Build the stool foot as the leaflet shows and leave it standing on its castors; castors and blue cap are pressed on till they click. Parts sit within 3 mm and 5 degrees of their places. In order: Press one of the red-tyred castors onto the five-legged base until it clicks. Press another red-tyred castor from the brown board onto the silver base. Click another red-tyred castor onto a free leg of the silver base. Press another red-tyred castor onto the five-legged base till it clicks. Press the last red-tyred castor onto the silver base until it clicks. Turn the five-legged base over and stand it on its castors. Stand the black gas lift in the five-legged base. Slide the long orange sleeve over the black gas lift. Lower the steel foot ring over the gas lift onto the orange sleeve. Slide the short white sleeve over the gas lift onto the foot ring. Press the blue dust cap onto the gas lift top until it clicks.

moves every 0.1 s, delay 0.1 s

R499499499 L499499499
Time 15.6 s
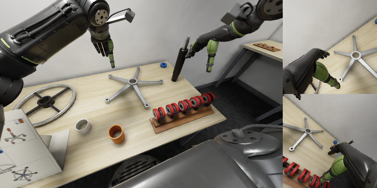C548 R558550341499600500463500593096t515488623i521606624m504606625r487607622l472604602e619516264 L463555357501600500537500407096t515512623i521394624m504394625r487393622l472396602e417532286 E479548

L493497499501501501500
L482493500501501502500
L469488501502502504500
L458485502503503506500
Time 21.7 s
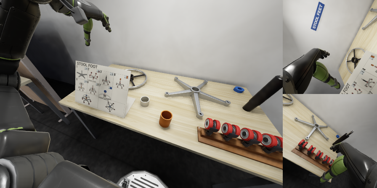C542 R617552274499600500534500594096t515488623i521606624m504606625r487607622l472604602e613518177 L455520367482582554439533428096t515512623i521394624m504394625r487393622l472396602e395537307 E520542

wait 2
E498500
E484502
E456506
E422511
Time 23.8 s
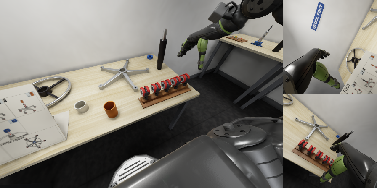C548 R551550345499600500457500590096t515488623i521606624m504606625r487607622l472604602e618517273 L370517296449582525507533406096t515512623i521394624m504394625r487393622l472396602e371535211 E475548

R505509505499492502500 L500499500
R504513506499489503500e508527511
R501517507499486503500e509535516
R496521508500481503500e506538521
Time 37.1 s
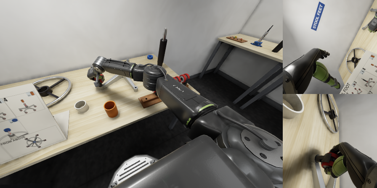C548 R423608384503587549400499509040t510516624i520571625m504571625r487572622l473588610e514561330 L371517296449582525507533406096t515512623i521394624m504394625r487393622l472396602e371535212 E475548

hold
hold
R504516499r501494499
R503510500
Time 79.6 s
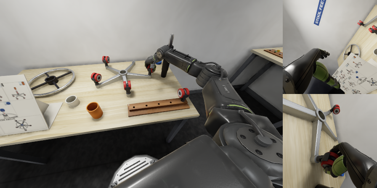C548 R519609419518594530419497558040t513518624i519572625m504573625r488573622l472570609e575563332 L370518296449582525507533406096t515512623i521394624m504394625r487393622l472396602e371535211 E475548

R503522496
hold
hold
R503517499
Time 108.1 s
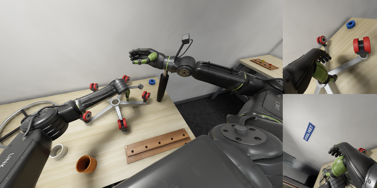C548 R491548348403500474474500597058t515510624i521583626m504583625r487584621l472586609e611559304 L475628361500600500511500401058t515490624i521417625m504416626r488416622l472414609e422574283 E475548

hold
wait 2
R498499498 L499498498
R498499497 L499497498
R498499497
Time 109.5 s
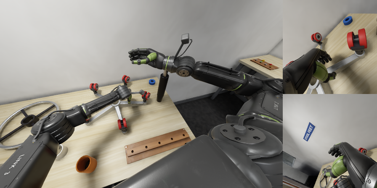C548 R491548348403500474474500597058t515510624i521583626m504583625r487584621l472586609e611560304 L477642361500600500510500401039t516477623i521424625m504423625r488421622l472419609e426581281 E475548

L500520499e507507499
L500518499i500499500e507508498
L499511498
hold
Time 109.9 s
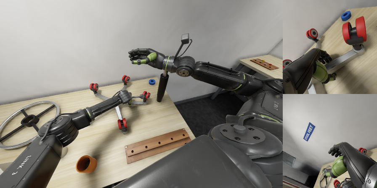C548 R491548348403500474474500597058t515510624i521583626m504583625r487584621l472586609e611560304 L477650361500600500510500400048t515484624i521421625m504421625r488421622l472419609e428584281 E475548

L499499499
Lt500495500i500505500m500505500r500505500l500506500
hold
Li500505500r500505500l500506500
Lt500496500i500505500m500504500r500505500l500506500
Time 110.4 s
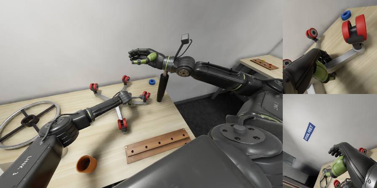C548 R491548348403500474474500597058t515510624i521583626m504583625r487584621l472586609e611560304 L477650361500600500510500401040t515481624i521425625m504426625r488425622l472424609e428584281 E475548

Li500505500m500504500r500505500l500506500
Lt500497500i500505500m500504500r500505500l500506500
Lt500497500i500505500m500504500r500505500l500505500
Lt500497500i500501500m500505500r500501500l500505500
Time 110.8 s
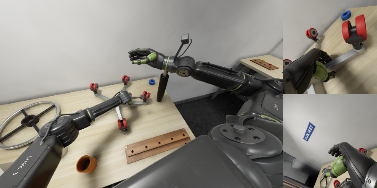C548 R491548348403500474474500597058t515510624i521583626m504583625r487584621l472586609e611560304 L477650361500600500510500401032t515477624i521430626m504430625r488430622l472431609e428584281 E475548

Lt500497500m500499500r500499500l501500500
Lt500496500m500499500l500499500
hold
Lt500496500
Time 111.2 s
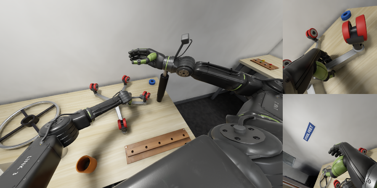C548 R491548348403500474474500597058t515510624i521583626m504583625r487584621l472586609e611560304 L477650361500600500510500400028t515473624i521430626m504430625r488429622l472431609e428584280 E475548

Lt500496500
Lt499500500i500502500r500501500
Lt501484495i500510497m500505498r500503499l501501500
Lt503468487i499519494m500510497r500505499l501502500
Lt505458479i499525491m500513495r500507498l500503500
hold
Lm501513496l500503500
Ll501504500
hold
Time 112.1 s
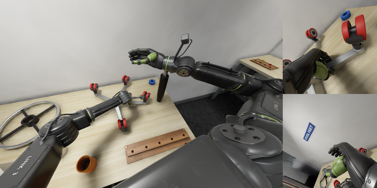C548 R491548348403500474474500597058t515510624i521583626m504583625r487584621l472586609e611560304 L477650361500600500510500400022t515469624i521432625m504431625r487431622l472432609e428584281 E475548

L499497499500499499500
L498490498500499496500
L497481498501499493500
L494466499502500489500
L491452499503500485500t506459478l499504499
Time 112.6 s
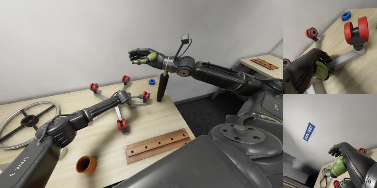C548 R491548347403500474474500597058t515510624i521583626m504583625r487584621l472586609e611560303 L476647359507600499510499400022t515470624i521433625m505432625r487431622l473432610e422584278 E475548

L488444498503499484500e468486492
L486446498502499484500e470486491
L484449499502499483500e472488489
L482453498502500483500e474490488
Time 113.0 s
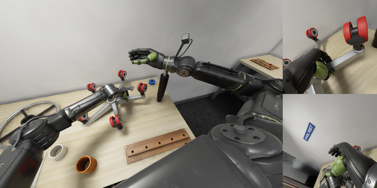C548 R491548347403500474474500597058t515510624i521583626m504583625r487584621l472586609e611560304 L472628359529596502510499400022t515470624i521433625m504432625r487431621l472432609e409579273 E475548

L479456498503500484500e475492486
L478459497502499484500e477493486
L475460496502499484500e478495485
L473462496502500484500e480496484
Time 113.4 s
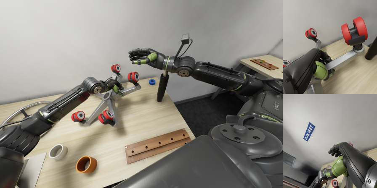C548 R491548347403500474474500597058t515510624i521583626m504583625r487584621l472586609e611560304 L464612359551586505510500400022t515470624i521433625m504432625r487431621l472433609e398577266 E475548

L471464496502500484500e483498484
R497500497 L470467496501499484500e485500484
R491507499500501503500 L469470496501499484500e487502485
R484513502499502507500 L469472496501500485500e490502487
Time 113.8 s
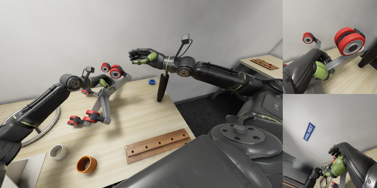C548 R491549348403500474474500597058t515510624i521583626m504583625r487584621l472586609e610563305 L453598358570571507510500400022t515470624i521433625m504432625r487431621l471433609e391578259 E475548

R476521506498503511500 L468474496501500485500e492504487
R470527509498505513500 L467476495502499485500e494506488
R465532510497506515500 L469480496501499487500e496505491
R464532510497505516500 L474484496501500489500e498504495
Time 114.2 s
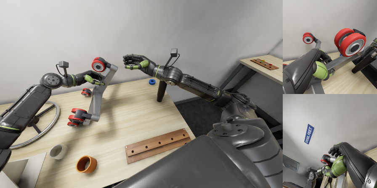C548 R478560352404480481481499598058t515510624i521583626m504583625r487584621l472586609e592597305 L438588356585552509510500401022t515470624i520433625m504432625r487432621l471433609e388580254 E475548

R463533509497505516500 L485489497501500493500e500503498
R463533509498505515500 Lm500512495r501505499l502504500
R468527507498504513500 L500496499
R476519505498503510500
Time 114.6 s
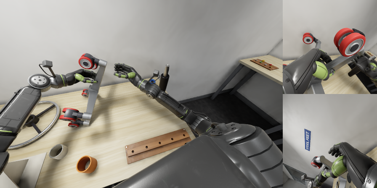C548 R465573357409460488487499599058t515510624i521583626m504583625r487584621l472586609e567618296 L435586356588547509510501401022t515470624i520433625m504432625r487432621l472433609e389581253 E475548

R486511502499502506500
hold
hold
hold
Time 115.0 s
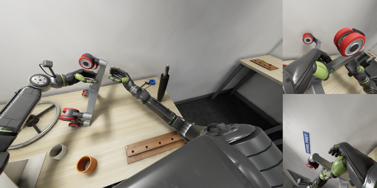C548 R460577358412453491490499599058t515510624i521583626m504583625r487584621l472586609e561621294 L435586356588547509510501401022t515470624i520433625m504432625r487432622l472433610e389581253 E475548

hold
hold
hold
R502498499
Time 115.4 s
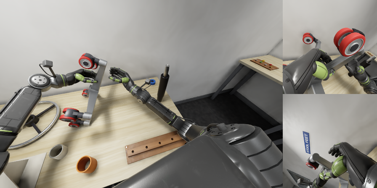C548 R460577358412453491490500599058t515510624i521583626m504583625r487584621l472586609e561621294 L435586356588547509510501401022t515470624i520433625m504432625r487432622l472433610e389581253 E475548

hold
hold
hold
hold
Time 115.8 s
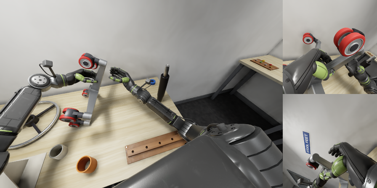C548 R460576359412453491490500599058t515510624i521583626m504583625r487584621l472586609e561620294 L435586356588547509510501401022t515470624i520433625m504432625r487431622l472433610e389581253 E475548

R492494498t500506500i500495500m500495500r500495500l500494500
R484490498
R481489497m500495500r500495500l500494500
R483490496t500504500i500498500m500499500r500496500
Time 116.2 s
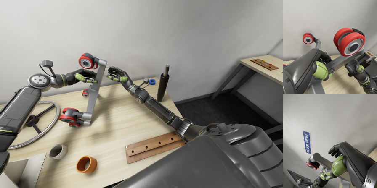C548 R456574358412453491490500599049t515515624i521579626m504579625r487580621l472581609e555621295 L435586356588547509510501401022t515470624i520433625m504432625r487431622l472433610e389581253 E475548

R485490496t501516498i500492499m500496499
R486490497t500505500i500496500m500498500
R492493498t501514497i500491498m500494499
Rt499492501i500503501m500500501
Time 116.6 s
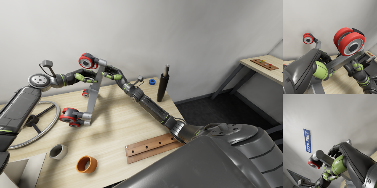C548 R449571358412453491490500599035t516525624i521573625m504576625r487577621l472579609e549621295 L435586356588547509510501401022t515470624i520433625m504432625r487431622l472433610e389581253 E475548

Ri500504501
Rt499494502i500497501m500496501r500495500l500494500
hold
Rt500501500i500493500m500494500r500495500l500494500
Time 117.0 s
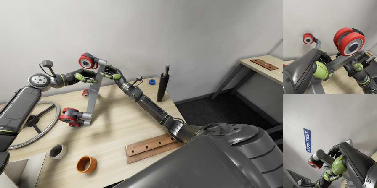C548 R449571358412454491490500599038t515519625i521572626m504573626r487574621l472576609e549621295 L435586356588547509510501401022t515470624i520433625m504432625r487431622l472433610e389581253 E475548

Ri500493500m500494500r500495500l500495500
Ri500494500m500494500r500495500l500495500
Ri500493500m500494500r500495500l500495500
Ri500498500m500494500r500495500l500495500
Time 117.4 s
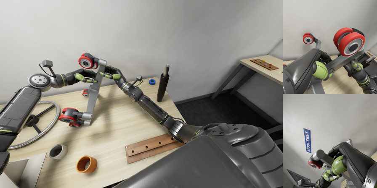C548 R449571358412454491490500599030t515520625i521564626m504566626r487568621l472569609e549621295 L435586356588547509510501401022t515470624i520433625m504432625r487431622l472433610e389581253 E475548

Rt500502500i500497499m500498499r500493500l500493500 Lt508459478i500523492l501505499
Rt501513497i500492497m500497498r500491500l500492500
Rt502528492i499484494m500493496r501497499
Rt504540483i499477490m500489495r501493498l501497500
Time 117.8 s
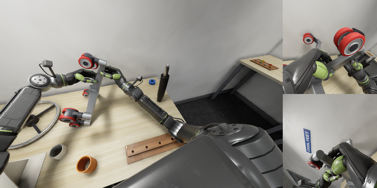C548 R449571358412454491490500599022t515525624i521561625m504563625r487562622l472562609e549621295 L435586356588547509510501400022t516470624i522433625m504432625r488432622l472433610e389581253 E475548

Rt505541481i499477489m501489495r501492497l501496499
R500499497499500501500t505541480i498475489m501488495r501493498
hold
hold
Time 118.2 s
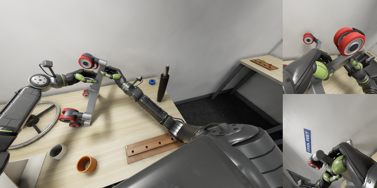C548 R449571358412453491490499600019t516527624i521560625m505561625r488562622l472562609e548621294 L435586356588547509510501400022t516470624i522433625m504432625r488432622l472433609e389581253 E475548

hold
R500498498
R500497498 L499496499499499499500
R499490499500499497500 L499491499499499497500
R498481499500500494500 L499485500500499494500
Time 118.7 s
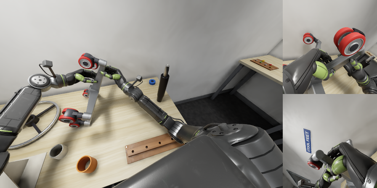C548 R449571358412454491490500600019t516527624i523559625m505561625r488562622l473562609e549621295 L435586356588546509510500400022t516470624i522433625m504432625r488432622l472433609e389581253 E475548

R498469498501500491500 L502476499501500490500
R500461497502500488500 L506471498502500487500
R505460498502499486500 L512470499502499485500
R511464500501499486500e513472537 L518473501501499485500
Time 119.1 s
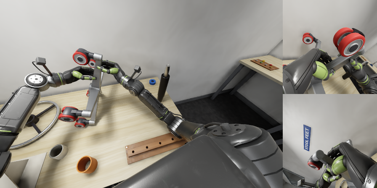C548 R448560357405470490490500599019t516527624i523560626m505561625r488562622l473561609e549615304 L436577356595531510510501401022t515470624i522433625m504432625r488432622l472434609e391584253 E475548

R518468502501499487500e522467537 L525476502501499485500e508507506
R524471502501498487500 L531479502502498485500e510510505
R530474502502497487500 L537483502502496485500e513513505
R533477501502495487500 L541486501502495486500e515515505
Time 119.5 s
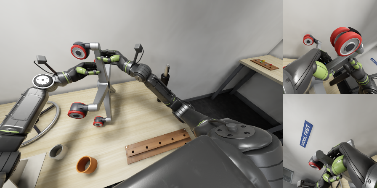C548 R454550359401492488488500599019t516526624i523560626m504561624r488561621l473561609e562600318 L448569357599509513513500401022t515470624i522433625m504432625r488432622l472435609e395588254 E475548

R534481501503493487500 L543490500503493486500e516517504
R533486500503491487500 L543495499503492485500e516517503
R529491498503490487500 L541500497503491485500e515515502
R524494496503490487500 L537503496503490485500t508458477m500510496e511509503
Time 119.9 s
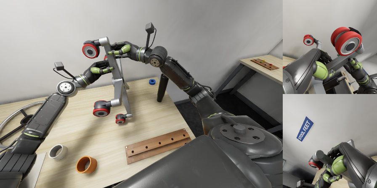C548 R468546359404514477477500597019t516526624i523559626m504560624r488561621l472561609e580582323 L465566359596487523523500403022t515470624i522433625m504433625r488432621l472435609e400595255 E475548

R518499493504491487500t505542480i497475488m500490496r500495498l502496499 L530506494504491485500e515514503
R511502490505492487500 L524509494505492485500e523522500
R505507489505493486500 L518513494505493485500e519516501
R499511488505494487500 L514514495505494486500e515509503
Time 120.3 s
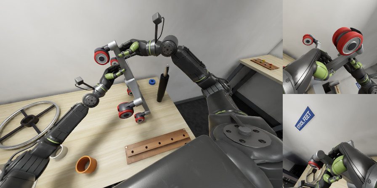C548 R475549357412535467465500594018t513527623i519560625m504561625r487561621l473560609e585574323 L476570358588466534536500407022t515470624i522433625m503433624r488433621l473435609e406602255 E475548

R495511489504496489500t509541480m501489495l501499500 L510512495504497488500
R495511492503497491500 L508513496503499490500t506467486i498517495m501507498r500503500l500503499
R496507495 Lt502488497i499506499m500503500r500501500l500501500
R498501497500500498500t509542480l499499500 L503503499t500501500i500499500m500499500r500499500l500499500
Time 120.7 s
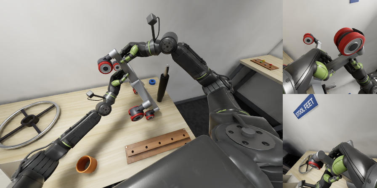C548 R475555355420550465459499591019t513527624i519560625m504561625r487561621l474560609e584573325 L479576356579450535541501409023t515470624i521433626m504432625r488432622l473433609e411604256 E475548

R498498498 Lt500503500i501497500m499497500r500497499l500497500
Lt500505500i501495500m500495500r500495500l500496500
Rl498499500 L500501498499500500500t501519499i500484499m500485500r500484500l498483500
Lt501519500i500483499m501483500l500483500
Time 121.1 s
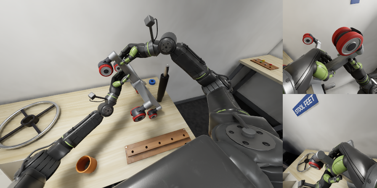C548 R475556354421551466460499591019t513526624i519560625m504561625r487561621l473560609e583573325 L480576356579450535540500408032t515475624i522428626m503428625r488428621l473429609e411604256 E475548

Lt500513500i499491500m501491500r500491500
Rt510542479l497498500 Lt500503500
Lm500502500
Ll499501500
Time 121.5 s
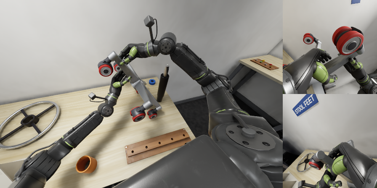C548 R475556355421551466460499591019t513526624i519560625m504561625r487561621l473559609e583573325 L480576356579450535540500409058t515490624i521416626m504416625r488416622l473414609e411605256 E475548

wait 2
Rt511543479r500495499l496498500
L498499498
L492503495
L484508492
L475513488
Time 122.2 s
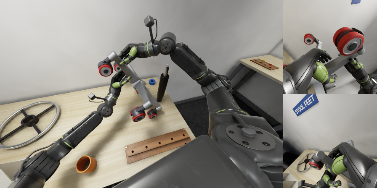C548 R474556355421551466459499591019t513526624i519559625m504561625r487561622l472559609e583573325 L476578355579450535541500409058t515490624i521416626m504416625r488416622l472415609e408604254 E475548

L470515484500500501500
Rt512543479m500490496r501494498l496497500 L465510479498500504500
L462502474496500508500
L461491470495500512500
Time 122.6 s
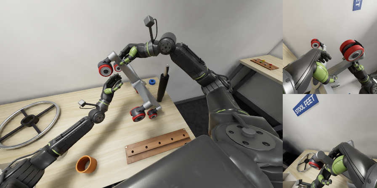C548 R475556355421551466459499591019t513526624i519559625m504560625r487561622l472559609e583573325 L464583349581454537541500409058t515490624i521416626m504416625r488416622l472415609e395600243 E475548

Rl495499500 L464484468494500516500e460473462
L465480468493500517500
L466479468493500517500
L467479467493501517500
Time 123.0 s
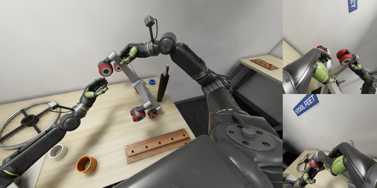C548 R475556355421551466459499591019t514526624i519559625m503560625r487561622l471559609e584573325 L448578336589478540541499409058t515490624i521416626m504416625r488416622l472415609e380589226 E475548

L468479468493501517500e479466461
L468479469493500517500e484467462
R499497497 L469479468493500517500e488467463
R491499494500500498500 L469479469493500516500e492468464
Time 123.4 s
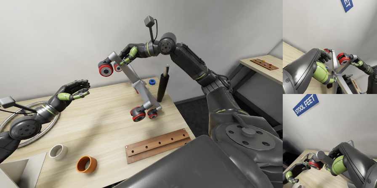C548 R475556355421551466459499591019t514526624i519559625m503560625r487561622l471559609e584573325 L434571323591507541541499409058t515490624i521416626m504416625r488416622l472415609e372573208 E475548

R480503489501500494500 L468479469493501516500e496469466
R468509484502501490500 L467480469493501517500
R460514480504501488500 L467481469493500517500
R457519479505501487500 L467481470493500517500
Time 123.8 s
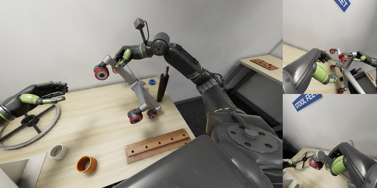C548 R465561350427561468459499591019t513526624i519559625m503560625r487561622l471559609e572572330 L419563309586534539541500409058t515490624i521416626m504416625r488416622l472415609e372560193 E475548

R458521479505501486500 L469481471494501516500
R460525481505501485500 L475484476495501513500
R463527482505501486500 L483488483496500510500
R465530483506501486500 L492493491
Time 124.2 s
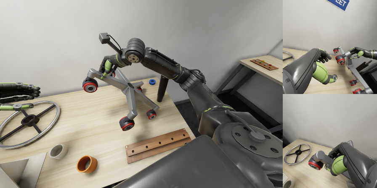C548 R447573343442577474458499591019t514526624i519559625m503560625r487561622l470559609e552571335 L407557298577554534541500409058t515490624i521416626m504416625r488416622l472415609e374552185 E475548

R467531484506502486500 L499497497499500502500
R469533485506502486500
R470535486506502486500
R473537487506502486500e458500491
